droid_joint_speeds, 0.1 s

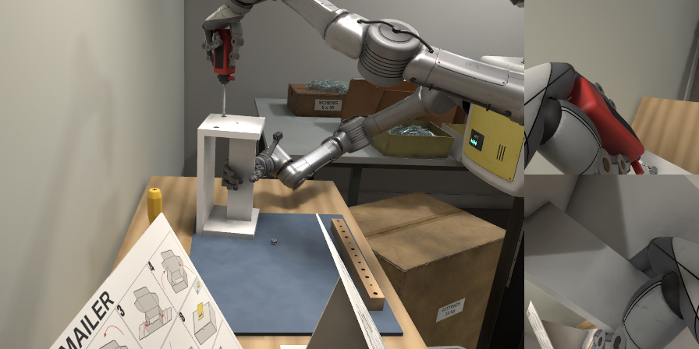R joints 34 46 -52 92 20 12 123, 701 -104 158, 4 100 0, 100 -4 3, 20, tips 15 25 131, 23 67 131, 7 55 130, -11 66 131. L joints 105 4 -40 38 72 -77 8, 747 -206 430, -5 -7 -100, -67 74 -2, 35, tips 14 -25 133, 24 -78 135, 5 -75 135, -11 -46 60. Torso joints 682. Base. Camera 805 1023 590, -13 -93 -35, -99 12 6

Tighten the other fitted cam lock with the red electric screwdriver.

[-0.01, 0.00, 0.01, 0.01, 0.00, -0.01, 0.00, 0.95, 0.000, 0.000, 0.000, 0.000, 0.000, 0.000, 0.000, 0.000, 0.000, 0.000, -0.011, -0.007, 0.31, -0.10, 0.01, -0.59, 0.22, 0.02, -0.44, 0.80, 0.000, 0.000, 0.000, 0.000, 0.000, 0.000, 0.000, 0.000, 0.000, 0.000, 0.000, 0.000, -0.001, 0.000, 0.000, 0.00]
